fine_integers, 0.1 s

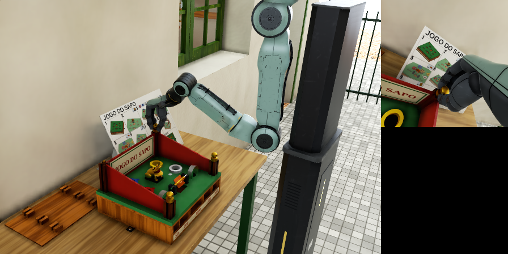R 489 68 226, 11 -5 -99, 98 -18 11, 11, tips 18 42 147, 31 70 150, 7 73 149, -14 52 68. Base. Camera -382 1115 857, 51 -75 -42, -82 -57 4
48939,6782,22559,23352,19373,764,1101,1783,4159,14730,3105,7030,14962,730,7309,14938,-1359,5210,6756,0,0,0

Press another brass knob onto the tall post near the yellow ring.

48917,6770,21288,23410,19431,580,0,2283,6632,13746,2861,5795,14541,718,5978,14362,-1358,5218,6759,-1,0,-2
